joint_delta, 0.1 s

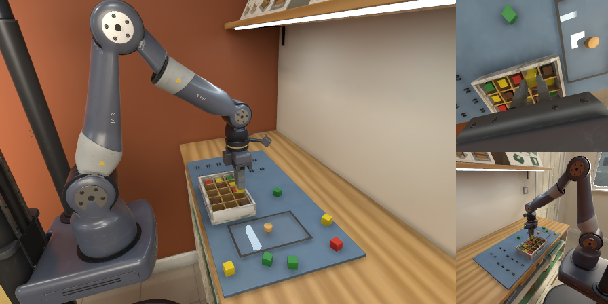R joints -6 26 100 -1 54 7, 448 41 91, 1 -1 -100, -1 -100 1, 21. Torso joints 498. Base. Camera 250 -600 509, 23 88 -42, 96 -27 -5

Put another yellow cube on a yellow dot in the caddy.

R500501502500499500499 B500500500
